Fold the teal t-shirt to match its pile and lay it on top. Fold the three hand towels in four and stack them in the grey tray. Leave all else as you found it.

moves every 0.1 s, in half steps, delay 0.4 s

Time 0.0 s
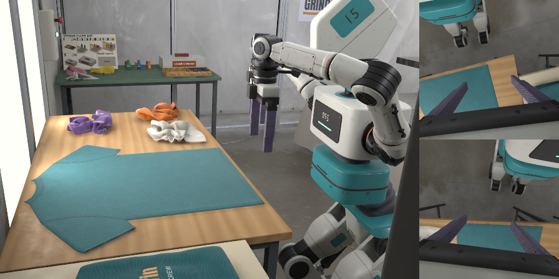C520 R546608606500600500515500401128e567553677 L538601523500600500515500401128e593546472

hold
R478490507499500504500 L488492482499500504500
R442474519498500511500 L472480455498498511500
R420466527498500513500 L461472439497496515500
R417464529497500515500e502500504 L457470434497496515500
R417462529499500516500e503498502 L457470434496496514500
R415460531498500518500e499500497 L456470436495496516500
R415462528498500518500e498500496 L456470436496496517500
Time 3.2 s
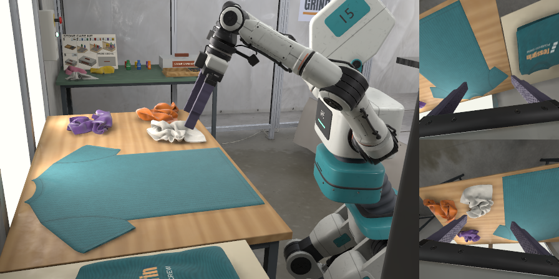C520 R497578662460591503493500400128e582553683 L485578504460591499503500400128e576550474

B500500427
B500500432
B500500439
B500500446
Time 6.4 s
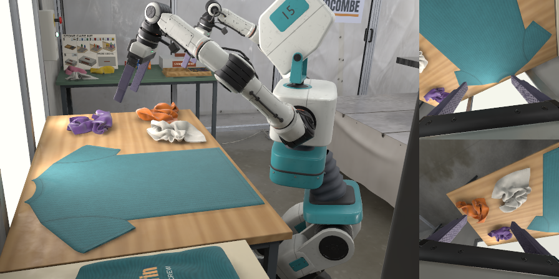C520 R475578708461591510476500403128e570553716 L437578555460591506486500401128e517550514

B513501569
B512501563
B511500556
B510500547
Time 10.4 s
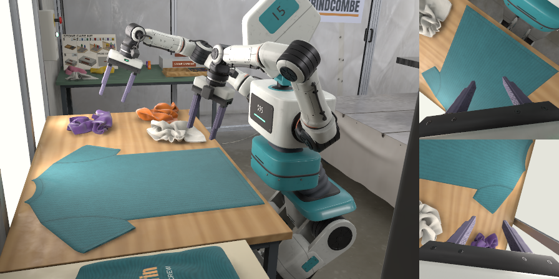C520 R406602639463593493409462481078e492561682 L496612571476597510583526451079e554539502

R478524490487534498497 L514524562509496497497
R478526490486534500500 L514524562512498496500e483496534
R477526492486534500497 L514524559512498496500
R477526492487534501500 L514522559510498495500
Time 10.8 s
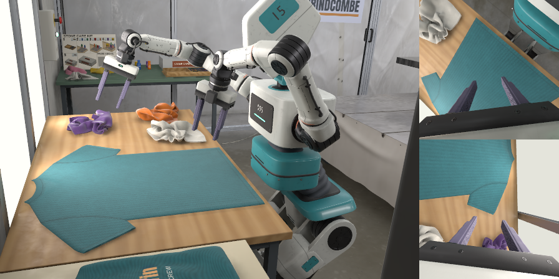C520 R402607637463593493407463509072e490563679 L499617584478596515587526458072e549537509

R476528494486534503500 L514522559512500493495
R475530498484534502500 L512522558513500494500
R477530499484534502495 L512522555513502494497
R478530497484534502500 L510522554512504493500
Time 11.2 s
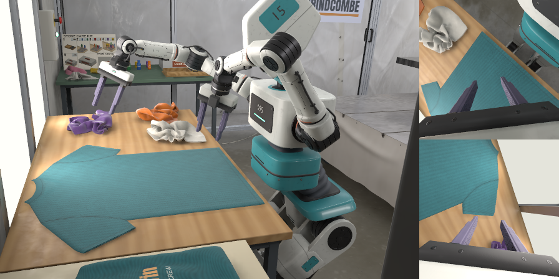C520 R397612636462592493412466533066e488565676 L502622596480596521588527461069e546536515

R476532496484532502500 L509522551513504492500
R475532498485532505500 L510522550512504489500
R477532499485532505495 L509522549512504489495
R477532499483534503500 L507522548512506486500e464530519
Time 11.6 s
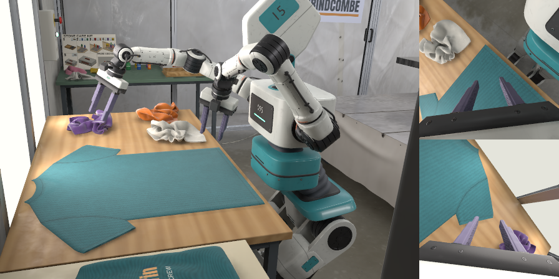C520 R392620635458591493427471562061e486569674 L505628610486594531589525463061e538539522

R477534499483534503500 L505522547512508486500e462536518
R477536499483532503500 L507522545510508485500
R477536499482532502496 L507522545509508482496
R475536498481532504500 L505522547508510481500
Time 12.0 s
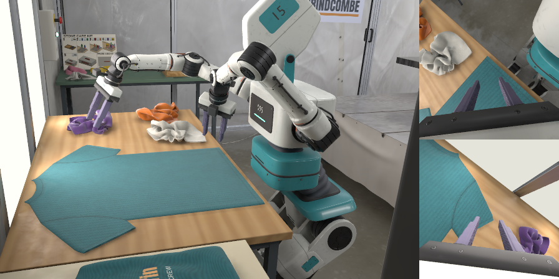C520 R387626635455589493443477579056e484572673 L507632620494592538590521462056e532544526

R476536496482532505500 L502524544508512481500
R478536497482530505500 L503524543504512479500
R478534497483528503500 L501520539503510481500
R486522500489518502500 L501512524502506487500
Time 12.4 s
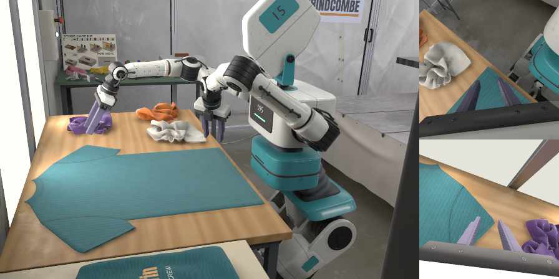C520 R381635634451587493468490594052e482577671 L508638631511589545589511457052e521557531

R496506499497506501497 L500504507
R502500501500500500497
R502500501500500500497
R500500500500500500497
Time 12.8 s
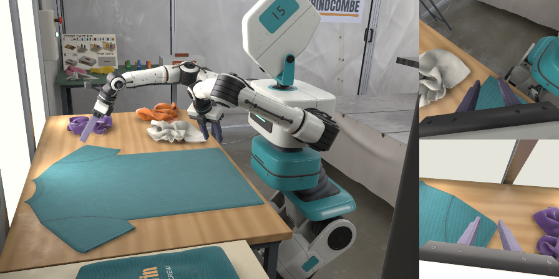C520 R377642634448585493488500599052e481581669 L508642639527585546587500450052e514569538

hold
hold
hold
R508532488e500500500 L506532499
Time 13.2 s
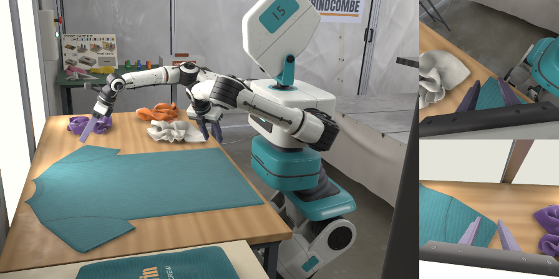C520 R377642634448585493488500599049e481581669 L509642639527585546587500450052e514569538

R514560478 L508558498
R509546482 L506544499
R503514495
hold
L500500500500500500497
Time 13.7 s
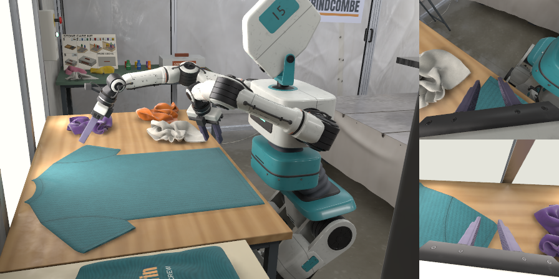C520 R378646632448585493488500599049e480582669 L509646639527585546587500450052e513571539

hold
R500502500 L500502500
R500506500 L500506500500500500496
R500510500 L500508500
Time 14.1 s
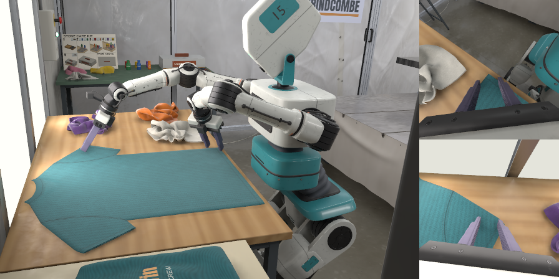C520 R379650631448585494488500599049e480582669 L510650639527585546587500450052e512572539

R500510500 L500508500
R500514500
hold
L500508500499500502503
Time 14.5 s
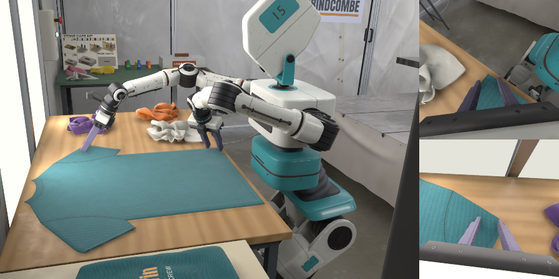C520 R379650631447585493488500599049e480582669 L510651639527585546587500450048e512573539

hold
hold
R500512500 L500506500
L500506500500502500497
hold
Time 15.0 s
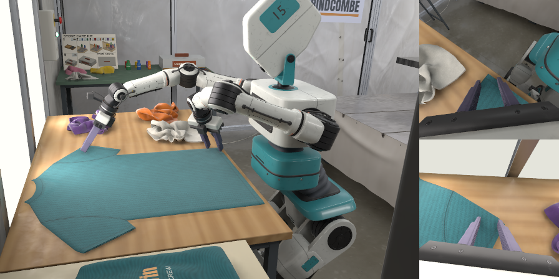C520 R379651631447584493488500599049e480582669 L510651639526585546587500450051e512573539

hold
L500508500500500500509
hold
hold
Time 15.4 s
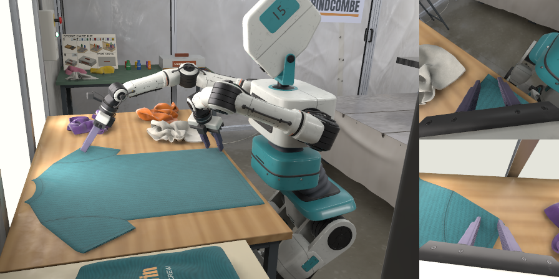C520 R379651631447585493488500599049e480582669 L510651639527585546586500450051e512573539

L500508500499500502500
hold
hold
R500512500501500498492 L500508500500500500492
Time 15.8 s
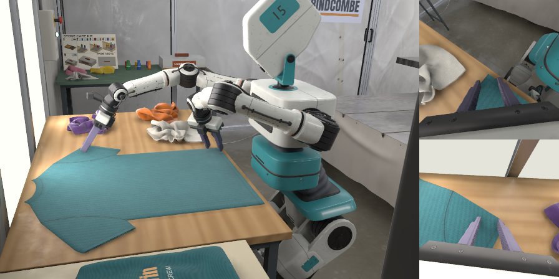C520 R379651631447585493488500599049e480582669 L510651639527584546587500450050e512573538

hold
L500506500
hold
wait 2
R500512500501500498492 L498508499499500502490
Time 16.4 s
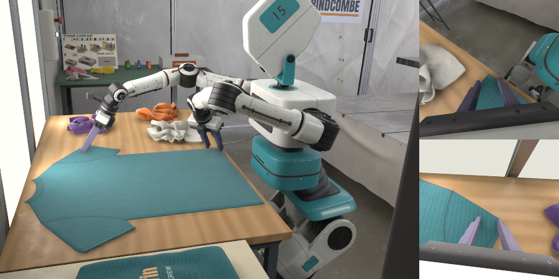C520 R379651631447585494488500599049e480582669 L510651639527584546587500450042e512573538

R501512496 L498508499499500502490
R502512494501500498490 L497508501499500502493
R501512491
R501512491498500499493 L497508501500500500490
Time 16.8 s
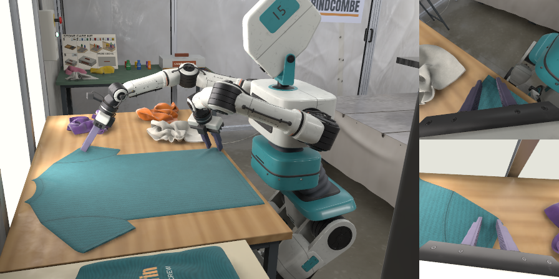C520 R379651630447585493488500599034e480582669 L510651639527585546587500450033e512573538

R502514489
R502514489501500498492 L498506499499500502492
R503514488501498498492 L498506499499500502492
R502514489501498498495 L500508500500500500495
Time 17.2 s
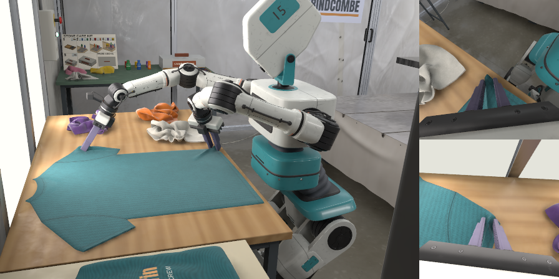C520 R379651629447584494488500599017e480582668 L510651639527585546587500450016e512573539

R502514489499500497500
R503514488
R504514491
R503514492
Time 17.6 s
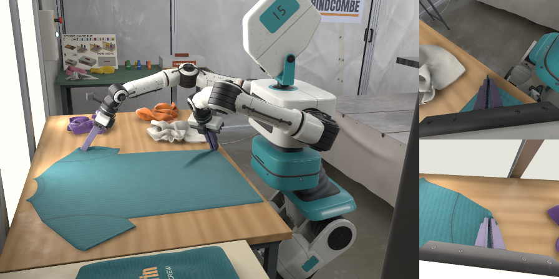C520 R379650627446584493488500599007e480582668 L510651639526585546587500450004e512573539

hold
hold
R502512497
hold
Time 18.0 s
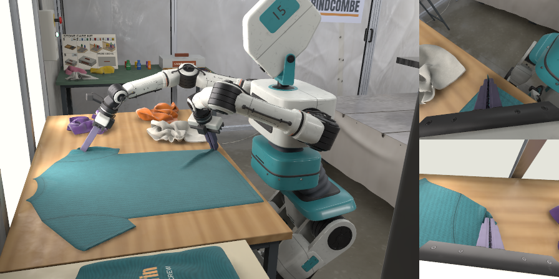C520 R379650626446584493488500599003e480582666 L510651639527585546587500450004e512573538

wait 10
R502510497 L500506500
R503500495501496498500 L498502499500500500500
R504484491503492499500 L499494497503498499500
R503462485503488502500 L502484494503496499500
R505446477502486504500 L503476492504494498500
R509444472504486505500 L504476491504494498500
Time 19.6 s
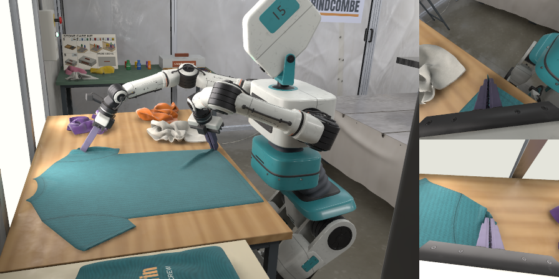C520 R379650625447584493487500599003e480582666 L510650639527585546587500450003e512573538

R507448467504486505500 L503478488507494497500
R510454459502486504500 L503480485507496497500
R512458456502486504500 L503482481504496498500
R513464451504488505500 L504484479504496498500
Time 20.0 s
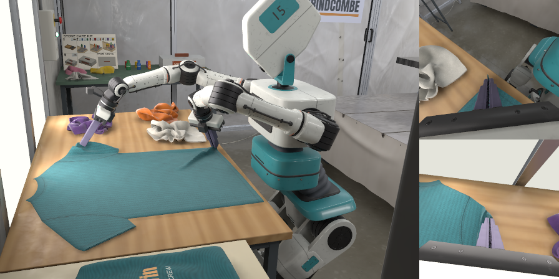C520 R380640621446583490478497597003e481578667 L510646637526583550589500454003e513571534

R514468449502488504500 L504484479504496498500
R514474445502488504500 L505488477504496498500
R514478445502488504500 L505490477504494498500
R517480442502488504500 L505490477504494498500
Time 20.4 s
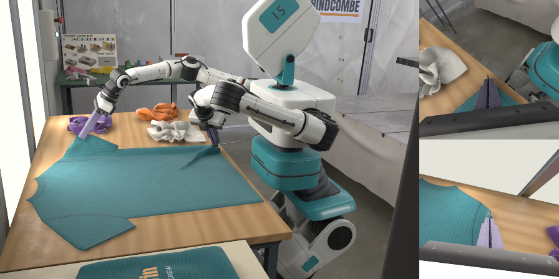C520 R383631611444582486468494595003e482573664 L511642633525580554590500457003e514570527

R517482442502488504500 L505492474504496498500
R517488442502488504500 L505494474503496499500
R515492440502490504500 L506496476503496499500
R516496439502490504500 L505498477504496498500
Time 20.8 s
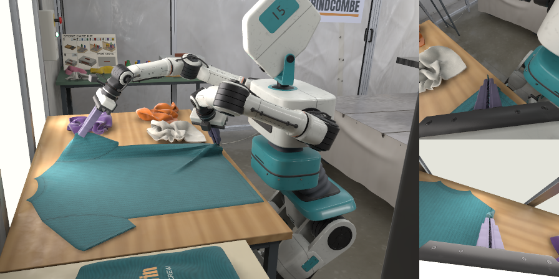C520 R386625599443580483460491591003e482571659 L512639628524578557592500461003e516569519

R518502440502488504500 L505500474504496498500
R517506442502488504500 L505502474504496498500
R518508440501490506500 L506502476504496498500
R516508439501488506500 L505502474504496498500e516498472
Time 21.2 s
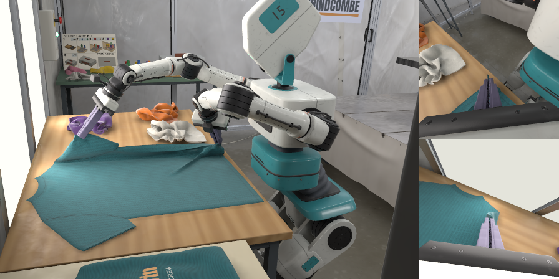C520 R390623585442579480453488588003e483570652 L513638623523576560593501463003e519569512

R517512442502488504500e505502463 L505504474503494499500e516498472
R516516443502488504500 L504506476503494499500e515506469
R516520443501488506500 L505508477504496498500e512510470
R515530448501488506500 L505512477504496498500
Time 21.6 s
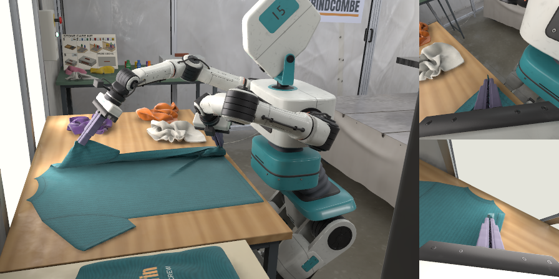C520 R394625574441578477447486584003e483571647 L514639618523574563594500466003e521571507

R516536450502486504500 L504514479504494498500
R514542457503486507500 L502518482506494499500
R512546463503486507500 L503520485506494499500
R510552471503484507500 L502522487506494499500
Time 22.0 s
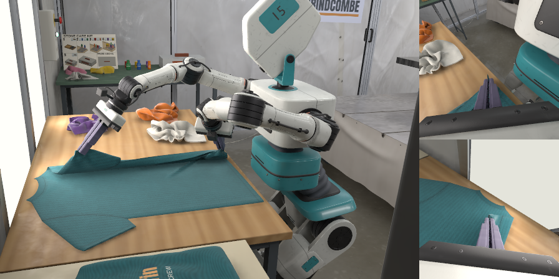C520 R397629561441576472441482578003e484572639 L515640612521572566595500469003e524571500

R508552477503484507500 L502522489506494499500
R505546484501488506500 L502520494504494498500
R504534491501492503500 L499514497
R502516497 L501508498500498500500
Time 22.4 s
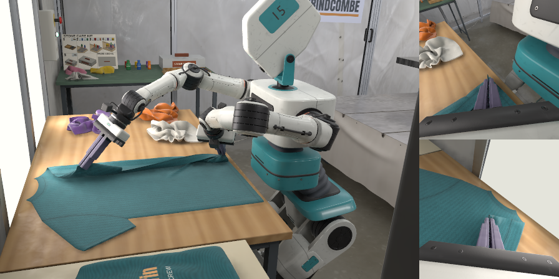C520 R400638552441574468434478571003e483577635 L516644609519569570596500474003e527575494

hold
R499500502 L500500500
hold
hold
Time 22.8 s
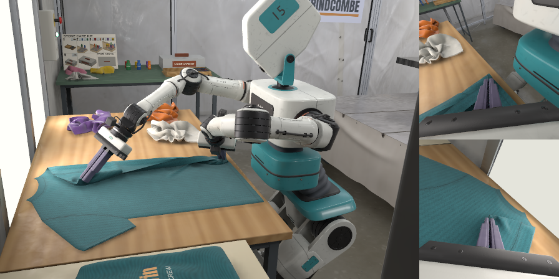C520 R401647549441573464429475566003e482581634 L516648607517567572597500477003e528579491

hold
hold
L500500500
hold
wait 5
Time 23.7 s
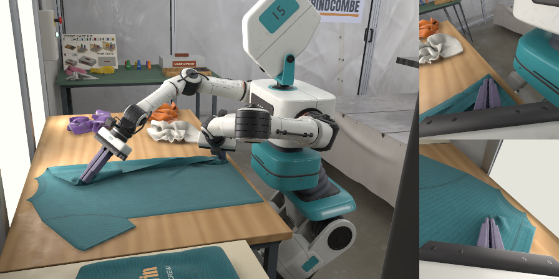C520 R401647549441573464429475566003e482582634 L516648607517568572597500477003e528578491

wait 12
R500500500500500500515 L500500500500500500515
hold
hold
hold
hold
hold
R500500500500500500512 L500500500500500500512
hold
hold
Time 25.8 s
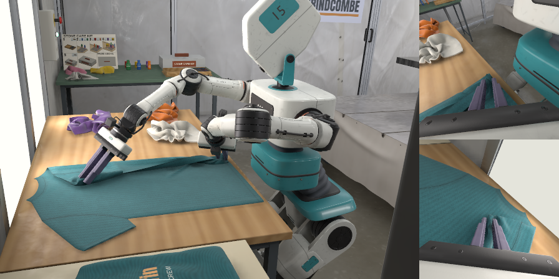C520 R401647549441573464429475566018e482582634 L516648607517567572597500477018e528578491

hold
R504494498501502498500 L499494497
R509474494498506496500 L499478487497500501500
R517452492495512492506 L496458469494500501506
R527434499496518488500 L492440450492498502500
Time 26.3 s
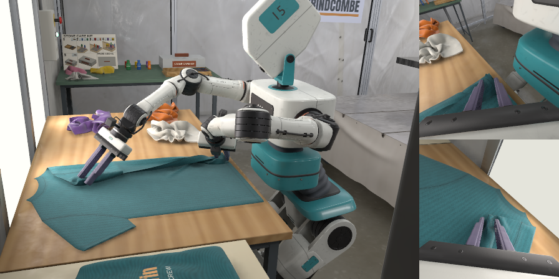C520 R401647549441573464429475566030e482582634 L516648607517568572597500477030e528578491

R534426506497520483510 L489432433491496503509
R539428513498518482500 L484432425489492502500e566462462
R542434520498518482503 L481436423488486500504
R545436527498518484500 L478438421488480500500
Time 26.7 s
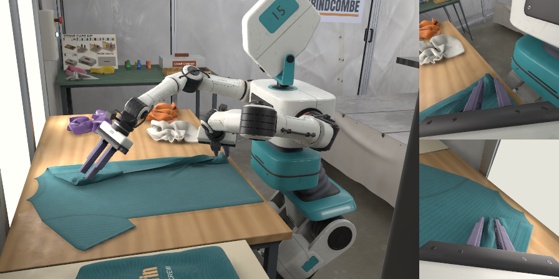C520 R405638548443575468434480572033e484576633 L515639601516570569597500478036e534574487

R544440531498516484500 L474440419489474502500
R544446536498514484500 L473444420490470501500
R542454542500512486504 L472452422491468499504e564484479
R539460542502510487500 L473460425491466499500
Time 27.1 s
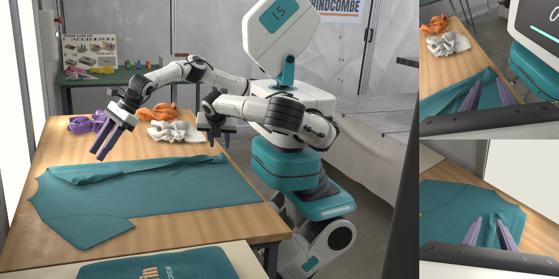C520 R413624552448581473441489580043e486569634 L512626586509575565599500486043e545568480

R538466544502510487500 L472466429491464499500
R535472545502508489500 L472472434491464499500
R533476548502506489500 L472476436492464497500
R530480549502506489500e512476536 L473478439494464498500
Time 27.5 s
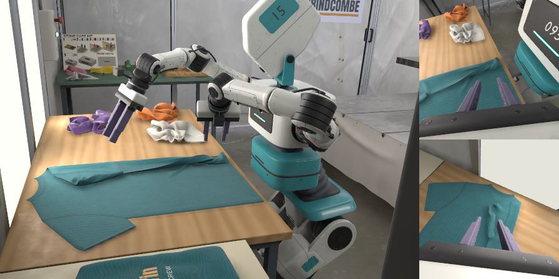C520 R423612561455586478450496586047e490559642 L505613567492580560599501512047e564564473

R530482549502506489503 L473482442494464498500
R530486549503504492500 L475486443495464497500
R528490552503502492500 L474488445495464497503e522490503
R527492554503502492500 L473490446497466498500
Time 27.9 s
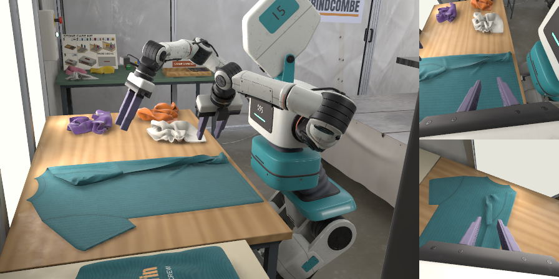C520 R430606570460590480454499589047e491555649 L500608554479583552593500536047e570564471

R527492554503502492500 L473492446497466498500
R527494554504502493500 L474494445497464498500e507504497
R525498550504502493500 L477496451497466498500e502506497
R519500541 L482500462497474498500
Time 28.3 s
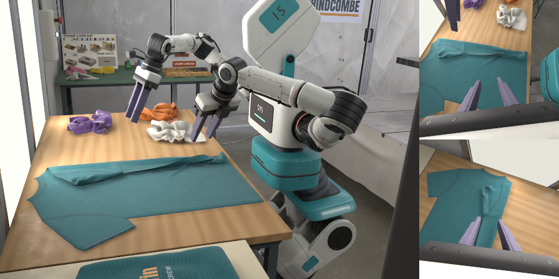C520 R437603583465592483457500590050e494550661 L494605540467585541578500562049e577563471

R512500529501500496500 L488500475498482499500
L493500488
hold
L500500500
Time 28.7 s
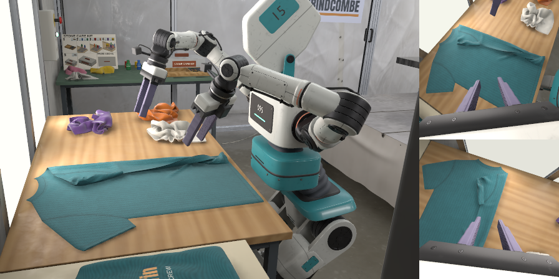C520 R442603593469594485458500591050e496550668 L489604530460586532562500578050e578563470

hold
hold
hold
hold
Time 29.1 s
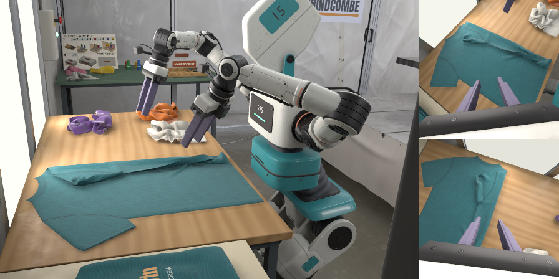C520 R443603595470594485458501591050e497550672 L488604528459586529558500582050e578563470

L501500503
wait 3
R521504490500492500500 L487504484500494500500
R543508478500484500496 L472510465500488500496
R563512465499474502500 L456514447500482500500
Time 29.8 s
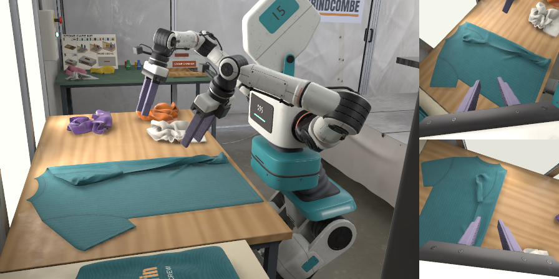C520 R443603595470594485458501591050e497550672 L488604528459586529558500582050e578563470

R581516457499468502494 L444516432501478503494
R588518453499466502500 L442520428501476503500
R587518451497464501497e506494499 L443520430499476502500e483498503
R586518453497464501500e502496497 L443520434499476502500e480494506
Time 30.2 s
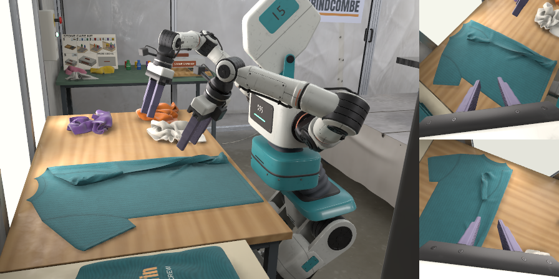C520 R449604592471594483450500587050e497550672 L484605523457586526553500585050e577564470

R583518456497464501500e495502492 L444518435499476502496
R579520456497464501500e493504488 L447520439501478503500e473512501
R577520455496464499496e492504483 L449520443501478503500e471516500
R574520455496464499500e490506482 L451520447499478502500
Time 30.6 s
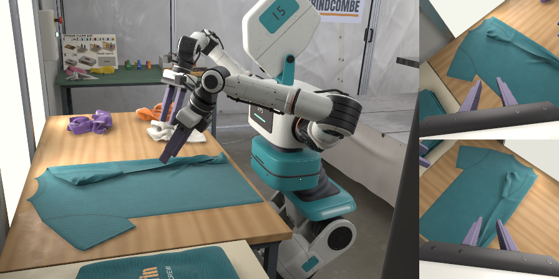C520 R468608582475593475429500570041e498549673 L471610508453586519537500593044e574565470

R570520459497464501500e488506478 L452518449499480502497
R567522460497464501500e486510474 L453520455499482502500
R562522459496464499497e486512474 L457522460501482503500
R560522460496464499500 L460522467501484503500
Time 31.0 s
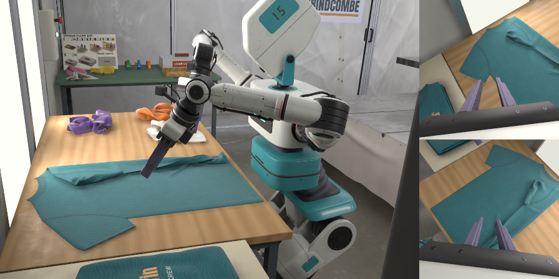C520 R488612571483592466411500546037e497549669 L458614493449585510519500598040e566566471

R556522462496464499500 L459520471499484502500
R552522465496466499500 L460522477499484502500
R549522465494466498500 L463522480498486503497
R547522464494464498500 L467522481499486502500
